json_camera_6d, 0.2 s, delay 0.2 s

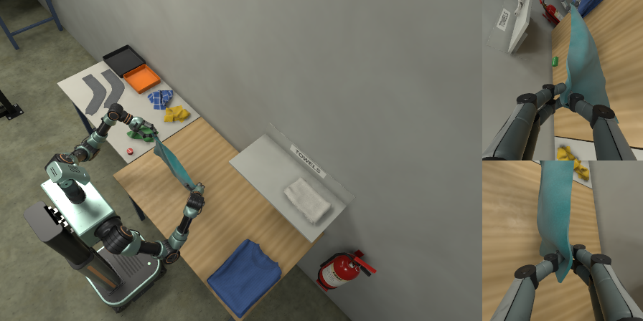R -240 154 1811, -9 -18 98, 68 -73 -7, 0, tips 0 -4 146, 12 6 147, -12 6 147. L -483 -146 1842, 75 47 47, -65 67 36, 0, tips 0 8 146, 12 -2 147, -12 0 146. Base. Camera 1944, 10 -50 -86
{"right": {"position": [-0.240, 0.154, 1.811], "rotation": [-0.724, -0.663, -0.189, 0.684, -0.726, -0.074], "gripper": 0.000, "thumb": [0.000, -0.004, 0.146], "index": [0.012, 0.006, 0.147], "middle": [-0.012, 0.006, 0.147]}, "left": {"position": [-0.483, -0.146, 1.842], "rotation": [0.149, 0.577, -0.803, -0.648, 0.671, 0.362], "gripper": 0.000, "thumb": [0.000, 0.008, 0.146], "index": [0.012, -0.002, 0.147], "middle": [-0.012, 0.000, 0.146]}, "base": [0.000, 0.000, 0.000]}

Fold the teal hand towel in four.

{"right": {"position": [-0.234, 0.149, 1.799], "rotation": [-0.750, -0.659, -0.060, 0.660, -0.738, -0.142], "gripper": 0.000, "thumb": [0.000, 0.031, 0.120], "index": [0.012, -0.022, 0.130], "middle": [-0.012, -0.022, 0.130]}, "left": {"position": [-0.493, -0.129, 1.874], "rotation": [0.273, 0.551, -0.789, -0.645, 0.713, 0.275], "gripper": 0.000, "thumb": [0.000, -0.026, 0.122], "index": [0.012, 0.023, 0.131], "middle": [-0.012, 0.025, 0.130]}, "base": [0.000, 0.000, 0.000]}
